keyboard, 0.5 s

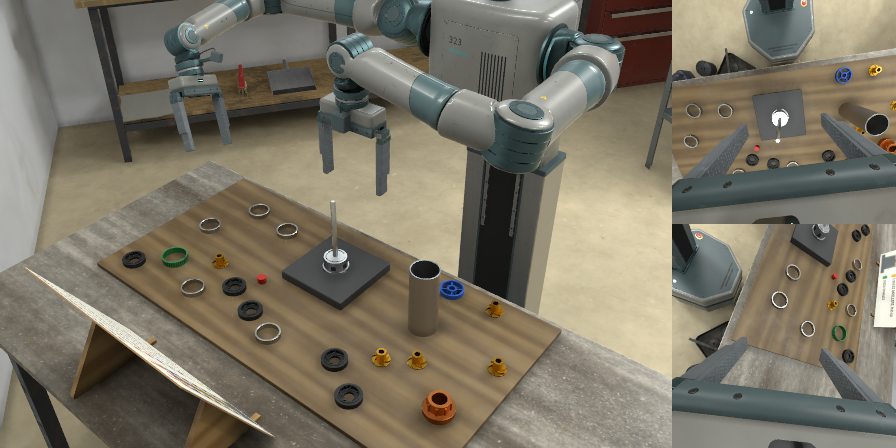R -348 855 1554, 20 85 -48, -51 -33 -79, 128. L 9 765 1228, 0 100 0, 76 0 -65, 128. Base. Camera 1913, -2 58 81, 100 4 0

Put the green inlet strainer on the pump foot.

R> a5 f48 s73 i1 e12 l12
